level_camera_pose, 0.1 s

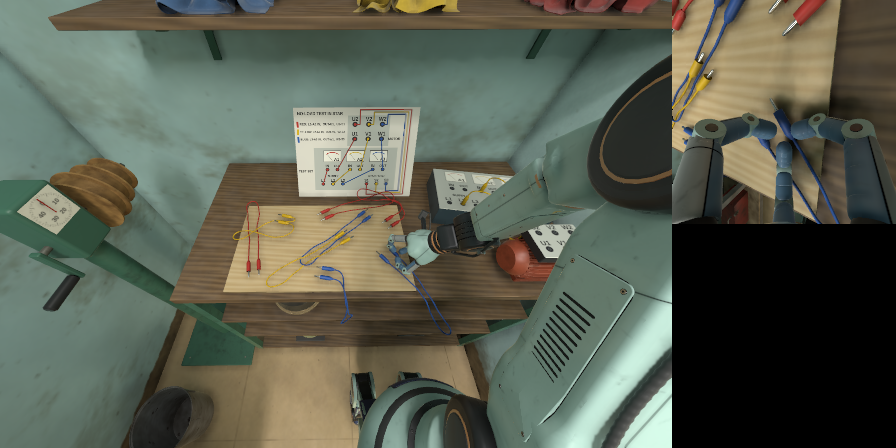R 183 599 339, -44 86 27, 74 52 -44, 18, tips 0 -17 132, 15 9 132, -15 9 133. Base. Camera 1521, 0 80 60, 100 0 0
R546650335456586527574552456018t500500500i500500500m500500500 B500500500

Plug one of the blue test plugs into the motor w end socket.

R545651335456586527573552456018t500501499
